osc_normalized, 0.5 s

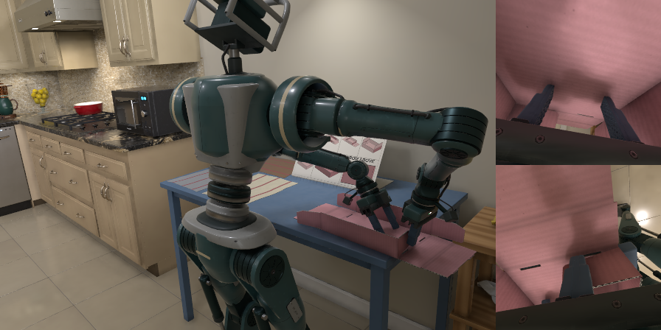R 329 -365 834, 1 20 -98, -100 7 1, 0. L 387 -265 818, -3 -55 -84, 100 -6 0, 70. Base. Camera -673 -778 1374, 65 70 -28, 72 -69 -7

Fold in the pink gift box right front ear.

[-0.045, 0.222, 0.000, 0.000, 0.000, 0.000, 1.00, 0.000, 0.000, 0.000, 0.000, 0.000, 0.000, -0.28, 0.000, 0.000, 0.000]
